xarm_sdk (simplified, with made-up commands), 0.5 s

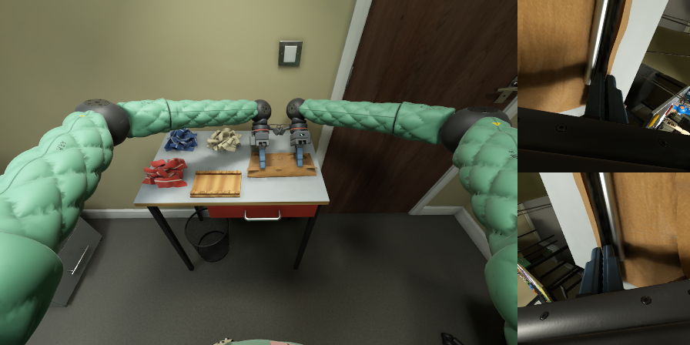R 746 -161 837, -68 -5 -73, 73 4 -68, 2. L 737 -16 837, -69 -5 -73, -72 -5 69, 2. Base. Head 0 46. Camera 147 -1 1419, 69 0 -73, 0 -100 0
right.set_servo_cartesian([746.4, -161.4, 836.9, -136.9, 0.3, 93.6])
right.set_gripper_position(16)
left.set_servo_cartesian([736.9, -16.3, 836.7, 136.6, -0.1, -86.0])
left.set_gripper_position(13)
base.move(0.0, 0.0, 0.0)
head.move(0.0, 45.9)

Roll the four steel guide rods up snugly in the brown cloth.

right.set_servo_cartesian([747.4, -162.0, 837.2, -136.3, -0.3, 93.6])
right.set_gripper_position(109)
left.set_servo_cartesian([737.9, -16.9, 837.2, 136.1, -0.2, -86.0])
left.set_gripper_position(106)
base.move(0.0, 0.1, 0.0)
